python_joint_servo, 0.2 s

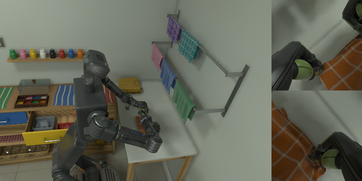R joints 69 17 -105 92 27 -63 86, 489 15 185, 2 0 -100, 98 22 2, 0, tips 15 48 124, 26 46 124, 4 48 126, -13 47 122, -28 49 109. L joints 30 58 -68 111 -18 -30 81, 487 192 220, 43 -17 -88, -82 32 -47, 0, tips 15 -43 124, 23 -47 125, 4 -49 126, -13 -47 122, -27 -49 109. Torso joints 472. Base. Camera -48 -923 1383, 28 75 -60, 95 -28 10
right.servo_j([1.204, 0.292, -1.830, 1.607, 0.475, -1.092, 1.500])
right.gripper.move(0.000)
right.move_thumb(0.015, 0.048, 0.124)
right.move_index(0.026, 0.046, 0.124)
right.move_middle(0.004, 0.048, 0.126)
right.move_ring(-0.013, 0.047, 0.122)
right.move_little(-0.028, 0.049, 0.109)
left.servo_j([0.527, 1.019, -1.180, 1.929, -0.319, -0.516, 1.414])
left.gripper.move(0.000)
left.move_thumb(0.015, -0.043, 0.124)
left.move_index(0.023, -0.047, 0.125)
left.move_middle(0.004, -0.049, 0.126)
left.move_ring(-0.013, -0.047, 0.122)
left.move_little(-0.027, -0.049, 0.109)
torso.move(0.472)
base.move(0.000, 0.000, 0.000)

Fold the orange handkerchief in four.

right.servo_j([1.203, 0.292, -1.831, 1.606, 0.474, -1.090, 1.501])
right.move_thumb(0.017, 0.068, 0.115)
right.move_index(0.020, 0.036, 0.119)
right.move_middle(0.005, 0.042, 0.122)
left.move_thumb(0.018, -0.065, 0.115)
left.move_index(0.020, -0.037, 0.120)
left.move_middle(0.005, -0.041, 0.122)
left.move_ring(-0.013, -0.048, 0.122)
